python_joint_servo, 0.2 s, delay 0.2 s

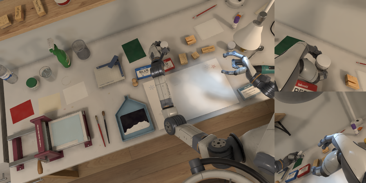R joints 0 32 -27 138 -9 -40 109, 436 -38 169, 51 82 -24, 86 -48 20, 63, tips 15 8 124, 24 86 126, 6 86 125, -10 40 66, -21 39 60. L joints 43 22 -14 67 44 -45 50, 676 181 97, 42 -71 -56, -86 -51 0, 35, tips 16 -21 124, 23 -70 125, 7 -71 125, -10 -42 56, -22 -42 51. Torso joints 468. Camera 19 380 1171, 39 1 -92, -30 -94 -14
right.servo_j([-0.001, 0.559, -0.468, 2.405, -0.163, -0.702, 1.894])
right.gripper.move(0.063)
right.move_thumb(0.015, 0.008, 0.124)
right.move_index(0.024, 0.086, 0.126)
right.move_middle(0.006, 0.086, 0.125)
right.move_ring(-0.010, 0.040, 0.066)
right.move_little(-0.021, 0.039, 0.060)
left.servo_j([0.749, 0.385, -0.248, 1.174, 0.764, -0.786, 0.868])
left.gripper.move(0.035)
left.move_thumb(0.016, -0.021, 0.124)
left.move_index(0.023, -0.070, 0.125)
left.move_middle(0.007, -0.071, 0.125)
left.move_ring(-0.010, -0.042, 0.056)
left.move_little(-0.022, -0.042, 0.051)
torso.move(0.468)

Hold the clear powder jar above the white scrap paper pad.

right.servo_j([0.262, 0.675, -0.654, 2.429, 0.032, -0.917, 1.718])
right.gripper.move(0.053)
right.move_thumb(0.015, 0.011, 0.124)
right.move_index(0.024, 0.083, 0.126)
right.move_middle(0.007, 0.083, 0.125)
right.move_little(-0.020, 0.039, 0.060)
left.servo_j([0.672, 0.496, -0.222, 1.270, 1.183, -0.934, 0.508])
left.gripper.move(0.020)
left.move_thumb(0.016, -0.034, 0.121)
left.move_index(0.023, -0.065, 0.124)
left.move_middle(0.006, -0.064, 0.123)
left.move_ring(-0.011, -0.042, 0.056)
left.move_little(-0.021, -0.042, 0.051)
